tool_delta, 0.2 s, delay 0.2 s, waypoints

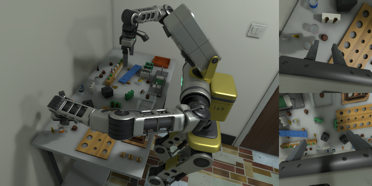R -23 520 897, 0 100 0, -22 0 -98, 110. L -283 736 648, -1 91 42, 100 0 4, 37. Base. Camera 833, 4 64 77, 100 -6 0

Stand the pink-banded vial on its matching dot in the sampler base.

R500500500 L502474500508498484500 B500500500
